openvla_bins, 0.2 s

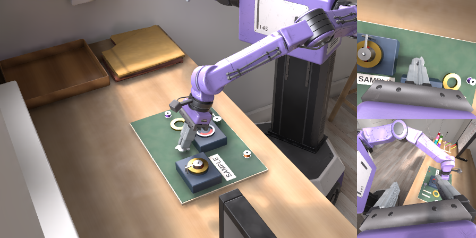R 62 -383 1575, 59 78 -21, -61 26 -75, 94. L 19 68 1490, -30 84 46, -41 -55 73, 4. Camera 1025, -6 -78 -62

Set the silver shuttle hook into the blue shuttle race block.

128 128 128 128 128 128 255 136 104 120 126 99 105 0
